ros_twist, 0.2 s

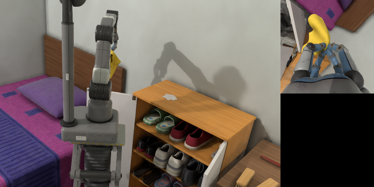R 438 -33 690, 32 -2 -95, 62 -75 22, 2, tips 0 -13 123, 7 0 122, 0 3 119, -7 0 121. Camera -1380 -77 1279, 90 -8 -44, -5 -99 9

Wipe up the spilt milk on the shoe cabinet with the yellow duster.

twist: {linear: {x: -0.042, y: -0.232, z: 0.000}, angular: {x: 0.00, y: 0.01, z: -0.54}}
gripper: {position: 0.000}
thumb: {thumb_x: 0.000, thumb_y: 0.000, thumb_z: 0.000}
index: {index_x: 0.000, index_y: 0.000, index_z: 0.000}
middle: {middle_x: 0.000, middle_y: 0.000, middle_z: 0.000}
ring: {ring_x: 0.000, ring_y: 0.000, ring_z: 0.000}
